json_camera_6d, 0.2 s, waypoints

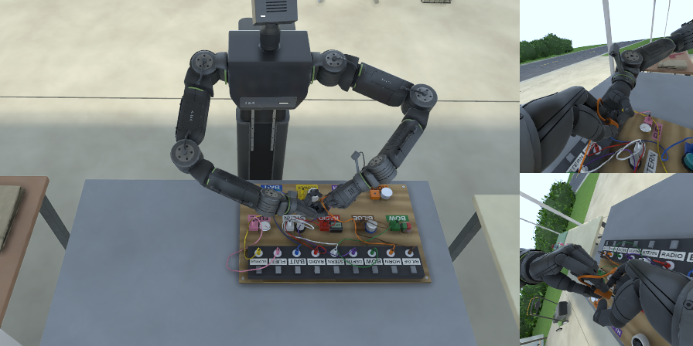R 209 83 1456, 74 -50 45, 51 85 11, 13, tips 14 21 90, 14 57 91, 5 37 61, -8 35 52, -18 33 48. L 209 82 1439, -54 29 79, 59 -54 60, 3, tips 12 -28 105, 13 -48 106, 5 -38 53, -8 -35 47, -18 -35 43. Base. Camera 1436, 3 -61 -79
{"right": {"position": [0.209, 0.083, 1.456], "rotation": [0.435, -0.154, -0.887, 0.515, 0.851, 0.105], "gripper": 0.013, "thumb": [0.014, 0.021, 0.090], "index": [0.014, 0.057, 0.091], "middle": [0.005, 0.037, 0.061], "ring": [-0.008, 0.035, 0.052], "little": [-0.018, 0.033, 0.048]}, "left": {"position": [0.209, 0.082, 1.439], "rotation": [-0.602, -0.789, -0.124, 0.585, -0.542, 0.604], "gripper": 0.003, "thumb": [0.012, -0.028, 0.105], "index": [0.013, -0.048, 0.106], "middle": [0.005, -0.038, 0.053], "ring": [-0.008, -0.035, 0.047], "little": [-0.018, -0.035, 0.043]}, "base": [0.000, 0.000, 0.000]}

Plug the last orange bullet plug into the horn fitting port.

{"right": {"position": [0.202, 0.088, 1.452], "rotation": [0.434, -0.155, -0.888, 0.516, 0.851, 0.104], "gripper": 0.013, "thumb": [0.014, 0.021, 0.090], "index": [0.014, 0.057, 0.092], "middle": [0.005, 0.037, 0.061], "ring": [-0.008, 0.035, 0.054], "little": [-0.018, 0.032, 0.049]}, "left": {"position": [0.214, 0.081, 1.434], "rotation": [-0.602, -0.789, -0.124, 0.585, -0.541, 0.604], "gripper": 0.000, "thumb": [0.014, -0.041, 0.101], "index": [0.016, -0.035, 0.100], "middle": [0.005, -0.038, 0.052], "ring": [-0.008, -0.035, 0.048], "little": [-0.018, -0.034, 0.043]}, "base": [0.000, 0.000, 0.000]}
